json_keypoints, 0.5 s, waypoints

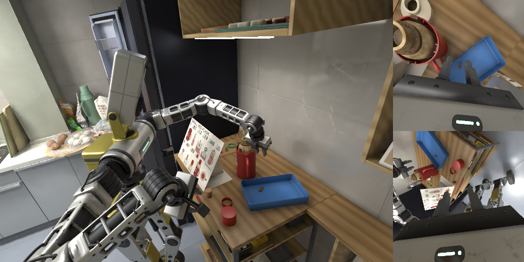R 343 -240 1167, 21 55 -81, -29 -76 -59, 42. L 613 207 1032, 21 29 -93, 77 -63 -2, 31. Base. Camera 453 -672 1630, -16 88 -46, 99 11 -12
{"right": {"points": [318.8, -306.1, 1264.3, 352.3, -216.8, 1185.2, 334.6, -263.3, 1149.1]}, "left": {"points": [587.5, 172.0, 1144.1, 632.4, 190.8, 1031.5, 593.2, 222.8, 1032.6]}, "base": [0.0, 0.0, 0.000]}

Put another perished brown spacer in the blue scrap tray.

{"right": {"points": [318.8, -305.8, 1264.4, 352.3, -216.6, 1185.3, 334.6, -263.1, 1149.2]}, "left": {"points": [596.8, 292.7, 1209.4, 619.6, 281.1, 1089.5, 582.8, 315.9, 1089.8]}}
